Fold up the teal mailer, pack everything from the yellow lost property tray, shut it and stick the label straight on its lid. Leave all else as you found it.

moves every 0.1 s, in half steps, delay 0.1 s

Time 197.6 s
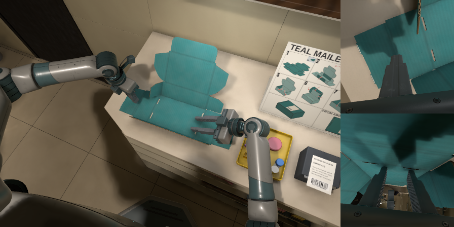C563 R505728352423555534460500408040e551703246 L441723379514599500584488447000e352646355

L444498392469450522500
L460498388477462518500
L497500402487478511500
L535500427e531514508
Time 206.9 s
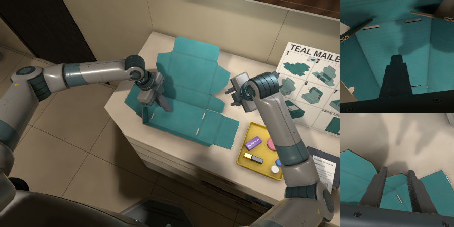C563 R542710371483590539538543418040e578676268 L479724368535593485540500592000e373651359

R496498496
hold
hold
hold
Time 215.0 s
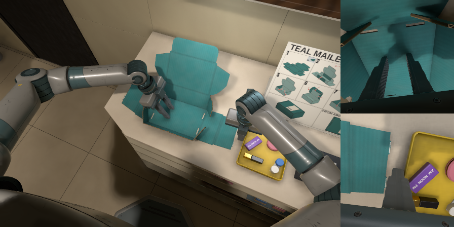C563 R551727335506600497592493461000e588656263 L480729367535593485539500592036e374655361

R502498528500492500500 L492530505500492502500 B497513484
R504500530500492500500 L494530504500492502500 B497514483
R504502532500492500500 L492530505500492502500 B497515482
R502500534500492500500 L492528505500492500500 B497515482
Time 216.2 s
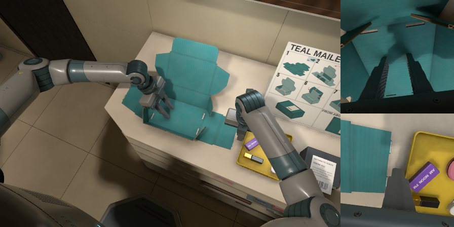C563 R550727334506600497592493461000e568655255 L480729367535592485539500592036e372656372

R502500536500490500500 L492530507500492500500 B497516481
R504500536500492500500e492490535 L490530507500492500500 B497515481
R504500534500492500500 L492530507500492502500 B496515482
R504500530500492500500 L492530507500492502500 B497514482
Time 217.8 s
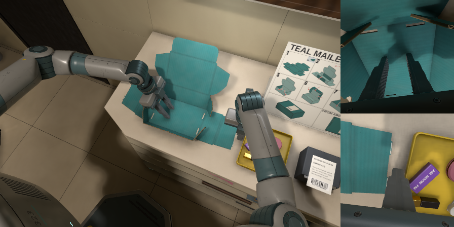C563 R550727335507600498592493461000e547653252 L480729367535592485539500592036e372656386

hold
hold
hold
hold
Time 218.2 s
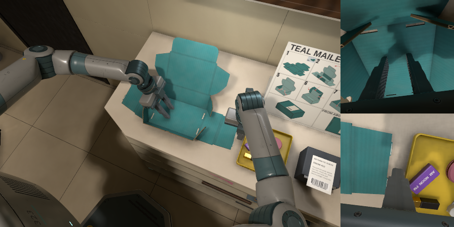C563 R550727336507600498592493461000e547653253 L480729367536592485539500592036e372656386

R498512502 L500500500500500500500
R496522504
R494526502
R492518501
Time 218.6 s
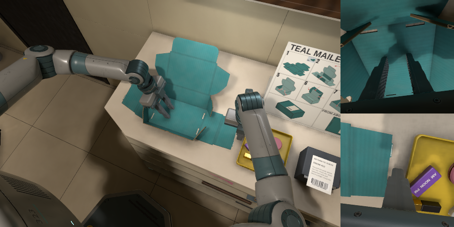C563 R550729336506600497592493461000e546654253 L480729367535592485539500592036e372656386

R486508503
R478504505
R476504508
R480500507
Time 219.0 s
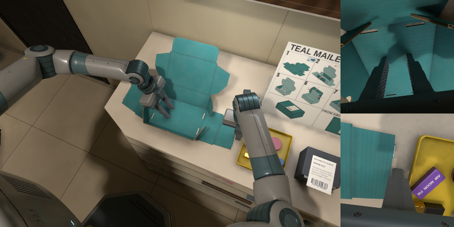C563 R549731336507600497592493461000e546655253 L480729367535592485539500592036e372656386

R484486505505500510500
R482470505507500520500
R486460503517500539500
R482464505524500557500
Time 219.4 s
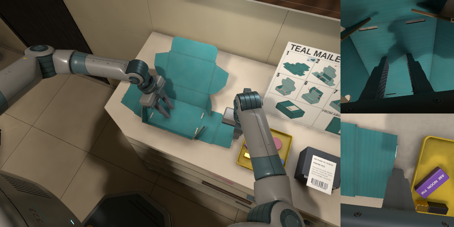C563 R547729337503600499592497461000e546655253 L480729367535592485539500592036e372656386

R486474505529500568500
R484482505531500570500
R486490505531500570500
R484500505531500570500
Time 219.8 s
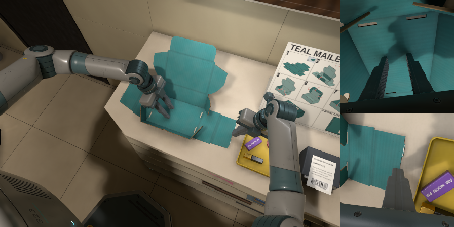C563 R544724338461591516584542465000e547657246 L480729367535592485539500592036e372656386

R475514510529500566500
R465520512524500558500
R457496515517500539500
R457460515
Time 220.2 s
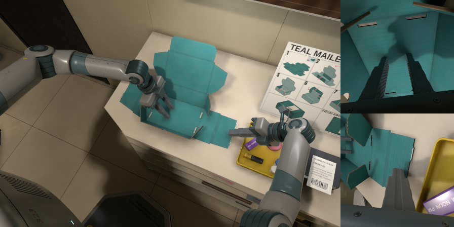C563 R540726340430565529560576475000e542663249 L480729367535592485539500592036e372656386

R455434515
R451426515e515490479
R441430522
R434438527
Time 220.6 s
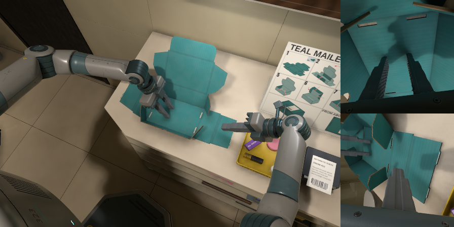C563 R532716344427562531557579477000e542665247 L480729367535592485539500592036e372656386

R422452529
R418464532
R414480532
R412494534
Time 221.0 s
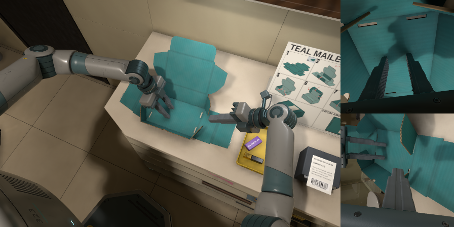C563 R520708348428562531557579476000e542665246 L480729367535592485539500592036e372656386

R416508532
R426516529
R449514520
R478506505
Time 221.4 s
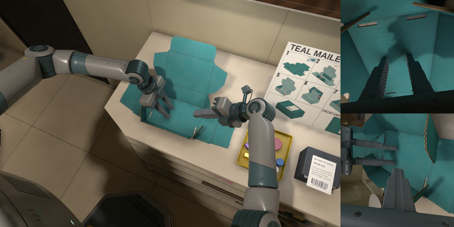C563 R505709355427562530557579477000e538669250 L480729367535592485539500592036e372656386

R513490491
R541478481
R562472474
R572474469
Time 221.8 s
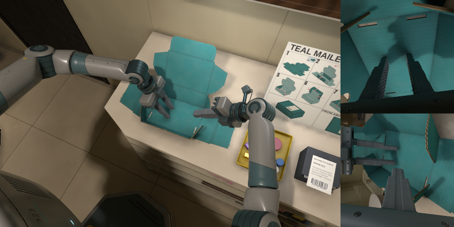C563 R507708354427561531557579477000e538669250 L480729367535592485539500592036e372656386

R578484467e525470486
R578494465
R576504465
R568510469 L498496500
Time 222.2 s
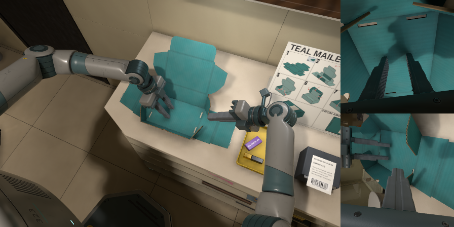C563 R521706348427561531557579477000e543664246 L480729367535592485539500592036e372656386

R554512474 L494476500502500504500
R543510479 L490450503503500508500
R537510477504500496500 L484422507505500514500
R536514471510500493500 L479410511507500520500e530436524
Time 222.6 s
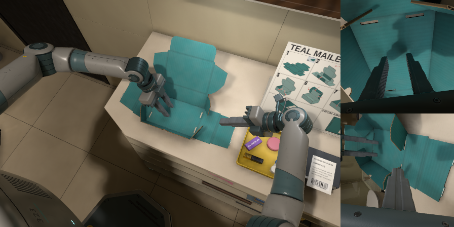C563 R531708344427561531557579477000e544662245 L479724368533593486539500592036e372654387

R526520464519502489500 L465408518508500530500
R513522459527502484500 L456412525511502539500
R501520460529500482500 L448422528509502543500
R498516464527500484500 L450434527509502541500
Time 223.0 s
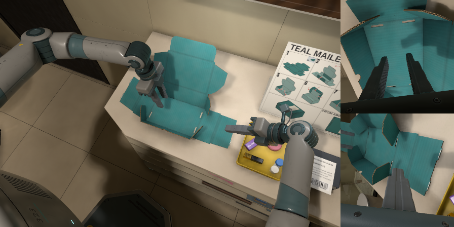C563 R535711339431562537561577484000e545664236 L474711371519598490539502592036e377642391

R497510478519500489500 L463458521506500530500
R497504490
hold
hold
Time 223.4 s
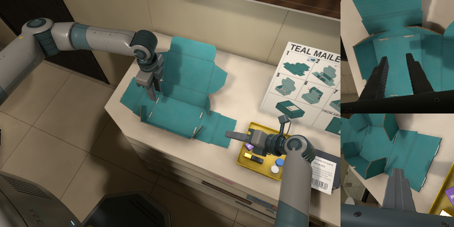C563 R535713334436562545567574494000e545668225 L468702375499600495539505592036e384634392

hold
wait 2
R496498496
L496498498
hold
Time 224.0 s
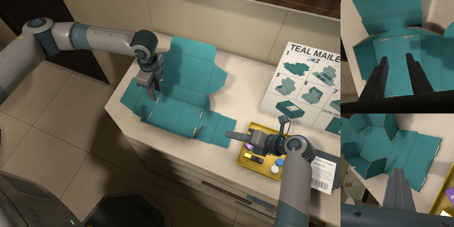C563 R535713334436562545567574494000e545668225 L468702375499600495539505592036e384634392

hold
hold
R520508501483502491500 L508520493497500488500
R544520505465506480500 L519544485495502478500
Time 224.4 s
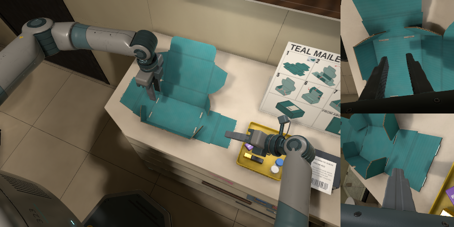C563 R535714334436562545567574493000e545668225 L468702375499600495539505592036e384634392

R563526508452508469500 L527568478494502466500
R565528508447508464500 L531576478491500462500e449564487
R551522507451508455500 L529576480491500462500e451562485
R530512506456506449500 L525570482492500468500
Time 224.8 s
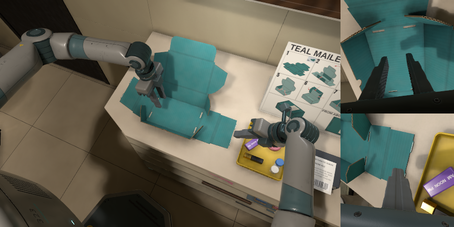C563 R546719335450582527578556472000e548660235 L473714371518598490540502592036e377642391

R506504504464504442500 L519566485492500474500
R492500505470502440500 L515560489495500480500
R486502505474500438500e492476557 L508552493495500486500
R488510505476500442500e486482563 L504544498
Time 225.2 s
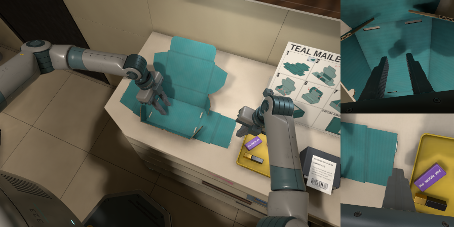C563 R547720336482598507590519461000e549654245 L476726369532594486540500591036e371652388

R496528500483500457500 L500538500
R502544498490500477500 L500532498
R506540496 L500532498
R506524498
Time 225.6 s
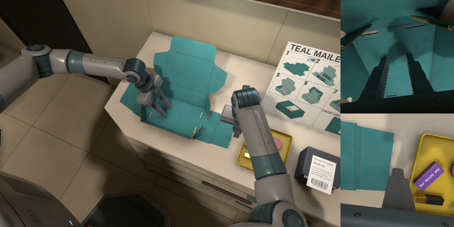C563 R546725336506600498591493460000e547653253 L477729369535593485540500591036e370655386

hold
hold
hold
hold
hold
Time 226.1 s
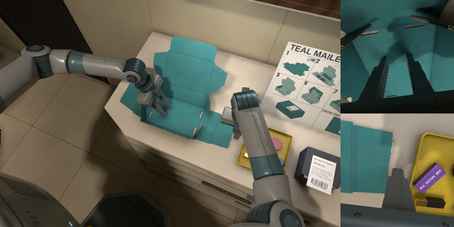C563 R547727336506600497592493460000e546654253 L477729369534593485540500591036e370655386

R502500502
R504502504
hold
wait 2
R500510502
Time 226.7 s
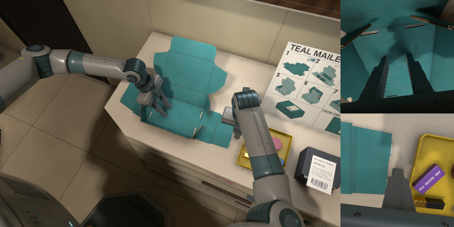C563 R547727337506600497592493460000e546654254 L477729369534593485540500591036e370655386

R498520502
R498526502
R496520504
R490512507
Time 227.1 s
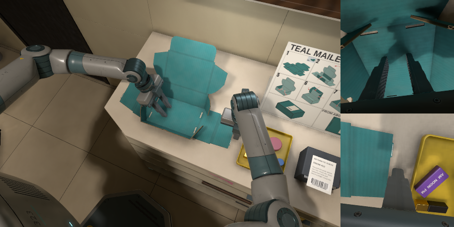C563 R547730337506600497592493460000e545655254 L477729369534593485540500591036e370655386

R483506509
R480502507
R484500505
R488484505503498508500
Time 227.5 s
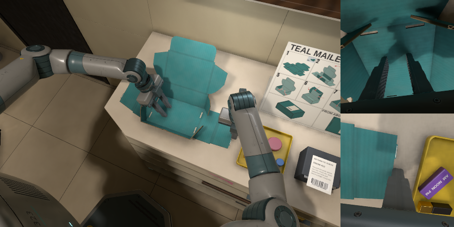C563 R545731338507600497591493460000e544656255 L477729369534593485540500591036e370655386

R486468505507498520500
R480460507517498539500
R478466507524500558500
R478476507529500570500
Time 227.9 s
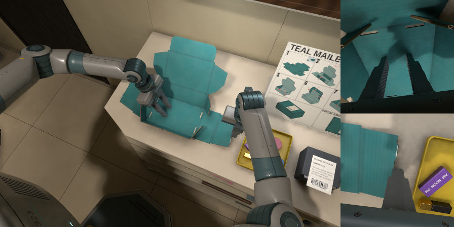C563 R545727338498600501592502460000e546655253 L477729369534593485540500591036e370655386

R478484507531500574500
R479492509531500574500
R475502510531500572500
R467518514529500568500
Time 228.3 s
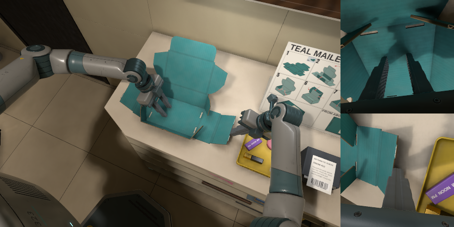C563 R542723339453586520579552466000e546659246 L477729369534593485540500591036e370655386

R461524517526500560500
R459498519519500541500
R459464517
R457434519e511494481
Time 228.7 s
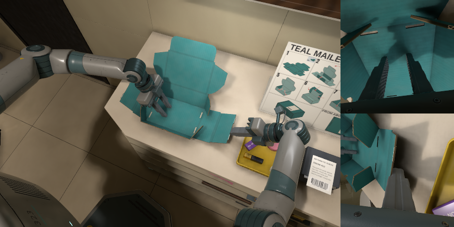C563 R536726342429563530558577475000e540666251 L477729369534593485540500591036e370655386

R451428519
R440432526
R432442529
R424454533
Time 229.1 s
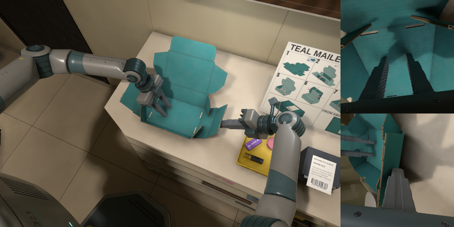C563 R528714345428562532557579476000e542665247 L477729369534593485540500591036e370655386

R418468536
R414484536
R414498536
R418512534
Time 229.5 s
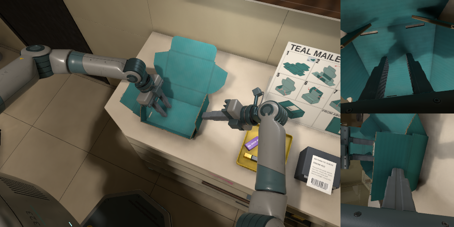C563 R512707352428562532557579476000e540666248 L477729369534593485540500591036e370655386

R426520531
R451516521
R479506509
R512492497e510490499
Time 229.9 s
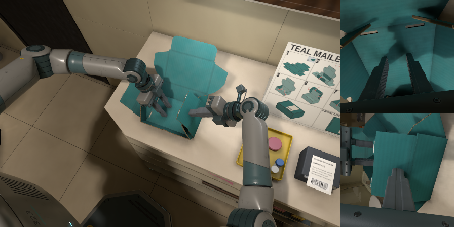C563 R501710356428562531557578476000e536670252 L477729369534593485540500591036e370655386

R537480485
R560474476
R574476471
R582486466
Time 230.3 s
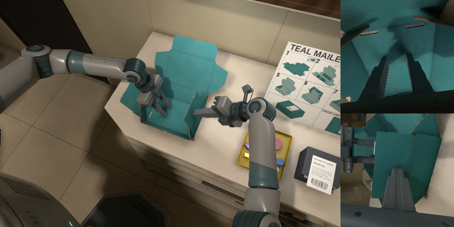C563 R508706354428562531557579476000e539668250 L477729369534593485540500591036e370655386

R582496466
R578506469
R570512473 L500526498
R557514478 L496506498502500504500
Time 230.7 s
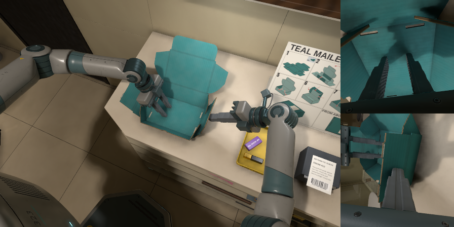C563 R520705348428561531557579476000e542665247 L477729369534593485540500591036e370655386

R547512481 L492480501505500510500
R541512477504500496500 L484448503505500516500e519460517
R536512469510500493500 L478416507507500520500e526438524
R521518460519500489500 L465402514510500527500
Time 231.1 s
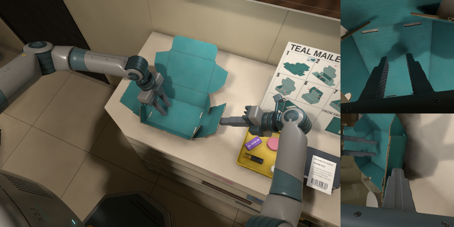C563 R531709344428562532557579477000e544663245 L476725370528595487540501591036e372653387

R509522457527500484500 L453408523511500537500
R501522458529502482500 L450422529511500543500
R500518464527502482500 L452436529509500541500
R499512478519500489500 L467458520506502530500
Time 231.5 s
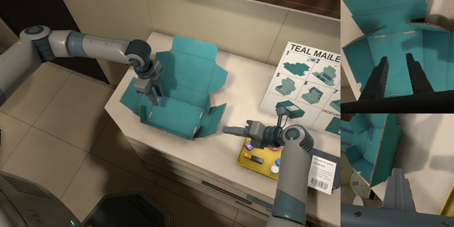C563 R533712337434563542564576488000e545667232 L468710374508599493540503592036e378640392

hold
R496500498 L492494503
hold
hold
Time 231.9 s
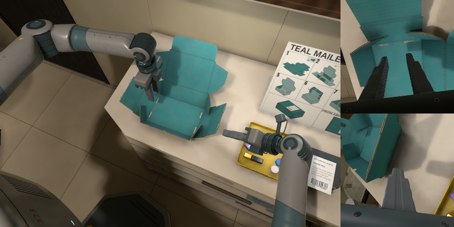C563 R533713335436562546567574493000e544669225 L465706376498600495540505591036e382635392

hold
hold
R496500498
R494500496
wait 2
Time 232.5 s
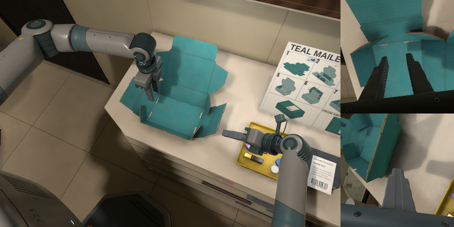C563 R532713335436562545567574493000e544669225 L465706376498600495540505591036e382635392

hold
R496512500500502500540 L481498517500498500540
R494526500500502500540 L464498533500496500540
R490536501500500500540e491510511 L460512537500496500540
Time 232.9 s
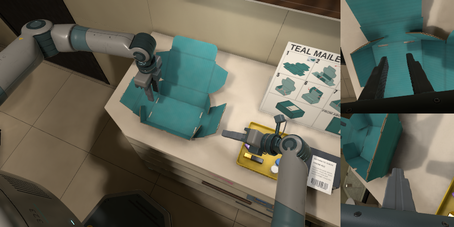C563 R532714335436562546567574493009e544669225 L465706377498600495540505591050e382635392

R490534503500500500511 L470528526498498500540
R494524502 L483536513492500503540
L492532503490500505511
L495518488494502502500
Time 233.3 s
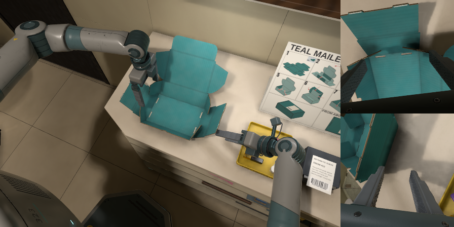C563 R531719336436562546567574493050e542671225 L459709382498600494538506592124e376637393

L492508474498506500500
L489508463498510500500e502502500
L487510461498512500500
L492518468506510498500
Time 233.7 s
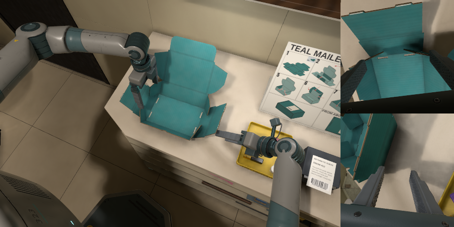C563 R531720335436562546567574493050e542671226 L458711380497600493540508591126e376637393

R496498500 L495526478514506495500
R478494507502498506500 L503528484512500495500
R459490517505496510500 L509524485
R443486524505496512500 L517526487498494500500e517534487
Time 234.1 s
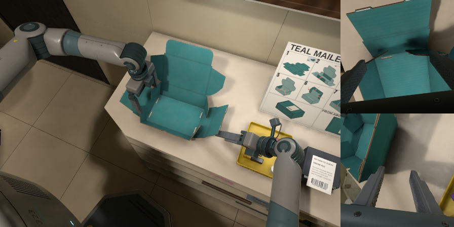C563 R531720335436562546567574493050e542672226 L458712376500600500544500590126e375638393

R440484526505498512500 L519528489500492498500e515552481
R442482524 Le509550481
R445480522
R461484517
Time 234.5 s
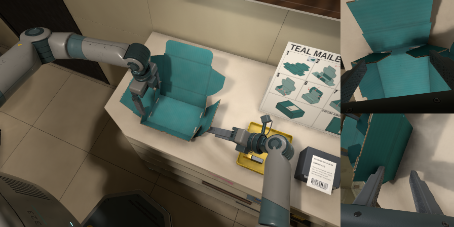C563 R521718339431556546562579496050e539675228 L461712374500600499541501591126e378642391

hold
hold
hold
hold
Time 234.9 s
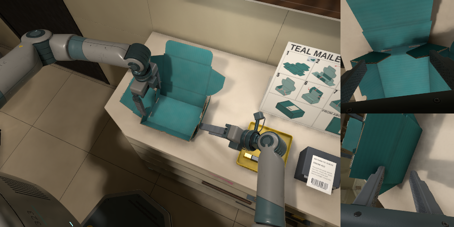C563 R516716342431555547561579497050e539675229 L461712374500600498541501591126e378643391

hold
L494530500
R500498506
hold
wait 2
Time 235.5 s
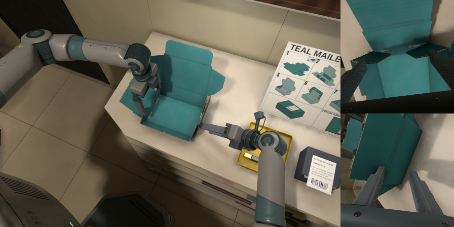C563 R516716342431555547561579497050e539675229 L461712374500600498541501591126e378643391

hold
L497536508504498500460
L499540516504498500460
L499544516504500500460
L497540508506500500469
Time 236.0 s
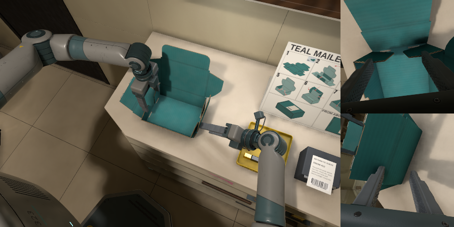C563 R516716342431555547561579497050e539675229 L462712374500600498540502591096e378643390

L494536504502500500500
L494524502
hold
hold
